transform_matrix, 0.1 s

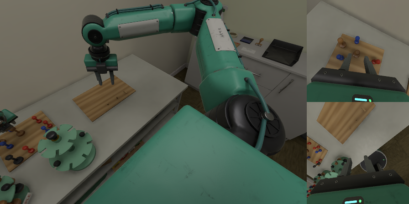R 545 -208 306, 7 8 -99, -55 -83 -11, 39. L 830 238 119, 54 19 -82, 33 -94 1, 40. Base. Camera 110 -55 675, 44 -45 -78, -71 -70 0
right matrix: 0.830 -0.554 0.071 0.545 -0.558 -0.825 0.083 -0.208 0.013 -0.108 -0.994 0.306; gripper: 0.039
left matrix: 0.770 0.334 0.544 0.830 0.276 -0.943 0.188 0.238 0.576 0.005 -0.818 0.119; gripper: 0.040
base: 0.000 0.000 0.000

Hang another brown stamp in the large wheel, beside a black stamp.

right matrix: 0.830 -0.554 0.071 0.545 -0.558 -0.826 0.083 -0.208 0.013 -0.109 -0.994 0.306
left matrix: 0.770 0.334 0.543 0.843 0.276 -0.943 0.188 0.242 0.575 0.005 -0.818 0.100
